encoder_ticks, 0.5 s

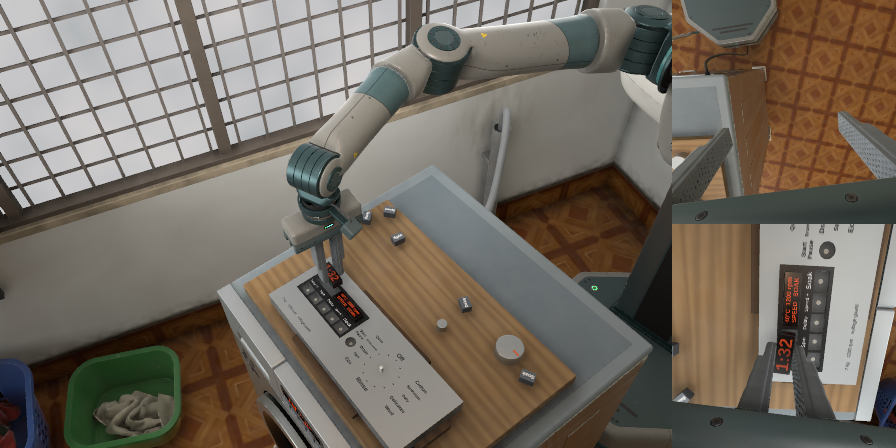R joints 102 28 -108 46 -74 89 -63, 792 -347 96, 0 1 -100, 98 -19 -1, 20. L joints 120 49 -90 110 -64 104 -116, 510 262 268, 0 0 -100, 0 100 0, 128. Torso joints 711. Camera 1179 242 1049, -37 -53 -76, -76 64 -8
3210,2369,822,2576,1211,3056,1332,20,3409,2602,1023,3298,1323,3227,733,128,711

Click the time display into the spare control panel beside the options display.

3196,2357,823,2545,1201,3052,1251,0,3409,2602,1023,3298,1323,3227,733,128,711
